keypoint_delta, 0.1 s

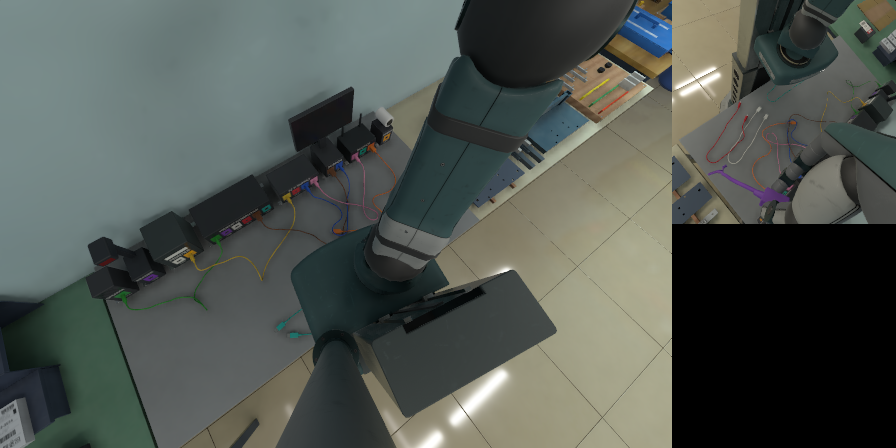R 298 264 522, 41 84 35, -60 54 -59, 3, tips 16 34 124, 17 59 126, 7 45 63. Base. Head -24 69. Camera 903, 0 93 36, 100 0 0

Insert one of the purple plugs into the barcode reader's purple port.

R450501505493500507500495511t502516494i502485494m500500500 B500500500
